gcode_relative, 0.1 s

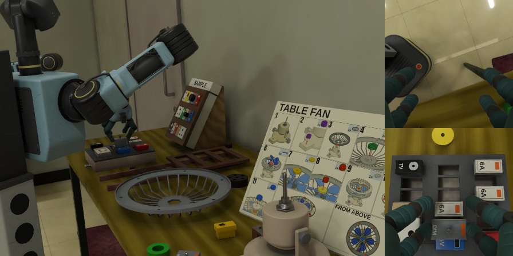R 367 -4 103, 24 40 -89, 86 -50 0, 36, tips 19 -26 131, 19 26 131, -19 28 131, -19 -28 131. L 292 313 149, -17 20 -97, 77 64 0, 77, tips 19 47 131, 19 -46 131, -19 -47 131, -19 47 131. Base. Camera -727 -1148 481, 78 58 -23, 59 -81 -6

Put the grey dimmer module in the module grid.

T1 G91 G1 X-0.5 Y0.1 Z-4.1 A0.0 B0.0 C0.0 S36.2
T2 G91 G1 X0.0 Y0.0 Z0.0 A0.0 B0.0 C0.0 S77.0
